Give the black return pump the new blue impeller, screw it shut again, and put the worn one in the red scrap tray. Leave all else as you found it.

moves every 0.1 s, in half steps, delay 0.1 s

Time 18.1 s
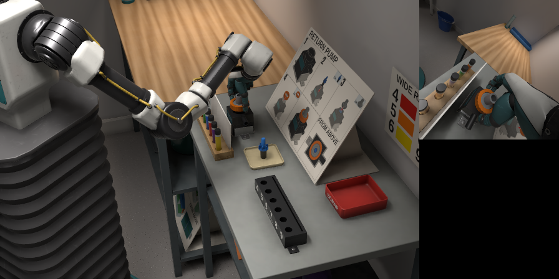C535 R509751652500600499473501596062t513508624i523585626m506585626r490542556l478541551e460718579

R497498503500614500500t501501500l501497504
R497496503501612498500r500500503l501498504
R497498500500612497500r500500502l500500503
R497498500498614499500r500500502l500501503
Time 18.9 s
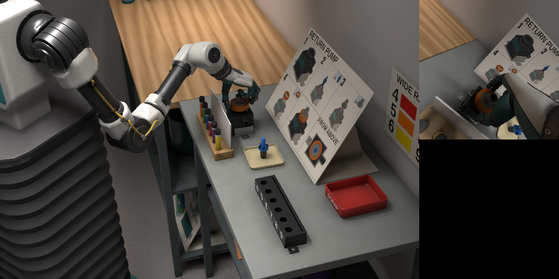C535 R509751652500600501595500530061t515509624i523585626m506585626r490540565l478539559e432731593

R496498502497614500500
R496496502497612500500
R496496502497610500500t500505500i500496500m500495500
R497494500497592500500
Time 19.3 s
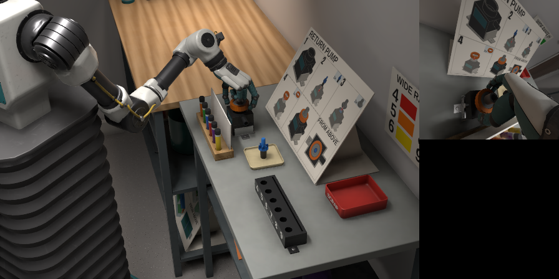C535 R509751652500600501590501456061t515509624i523585626m506585626r490540566l478539559e431725609

R497494500498570499500t500505500i500496500m500495500
R496496499498540499500t501500500i500500499m500499500
Rt502515498i500493499m500492498r500501499l501500499
R496496499500484500500t503531493i499486498m500485495r500500497l501500497
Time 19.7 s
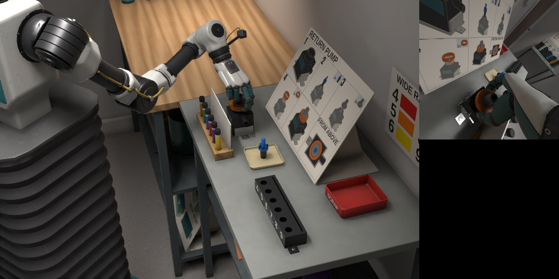C535 R509751653500600500557500418055t514512624i523582625m506581626r490540566l478539559e437717618

R497494500500456500500t503541488i498480497m499480494
R497494500500424500500t503535491i498483498m500482495r500500497l501500497
R498496499500402500500t502532493i499483498r500500497
R498496499500388500500t501525495i500486498m500486497r500500497l501501498
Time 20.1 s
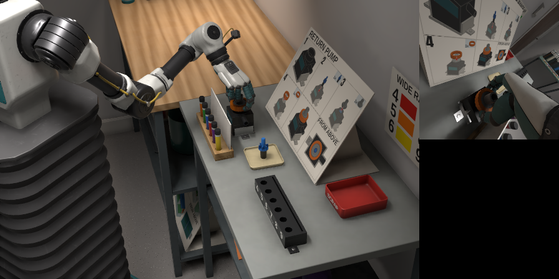C535 R509751653500600500576500435050t515515624i523581625m506580625r490540563l479539556e434721614

R497496500500386500500t501519497i500490499m500489498r500500497l500500498
R497496500500386500500t500514498i499493499m500492499l500500498
R497496500500384500500t500511499i499495500m500494499r500501497l500500498
R497496500500386500500t500508499i499496500m500495499l500501498
